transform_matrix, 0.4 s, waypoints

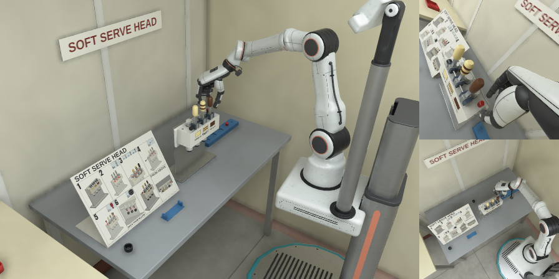R 646 -104 306, 4 1 -100, 88 46 4, 21, tips 21 36 177, 22 96 178, 8 62 106, -14 57 93, -30 55 85. Base. Camera -150 1302 1128, 41 -74 -53, -87 -50 1
matrix: -0.465 0.885 0.040 0.646 0.885 0.465 0.008 -0.104 -0.012 0.039 -0.999 0.306; gripper: 0.021; thumb: 0.021 0.036 0.177; index: 0.022 0.096 0.178; middle: 0.008 0.062 0.106; ring: -0.014 0.057 0.093; little: -0.030 0.055 0.085
base: 0.000 0.000 0.000

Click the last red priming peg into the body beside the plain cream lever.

matrix: -0.472 0.881 0.028 0.659 0.881 0.472 0.010 -0.192 -0.005 0.030 -1.000 0.292; gripper: 0.024; thumb: 0.021 0.035 0.177; index: 0.022 0.098 0.178; middle: 0.008 0.062 0.105; ring: -0.014 0.058 0.093; little: -0.030 0.056 0.084
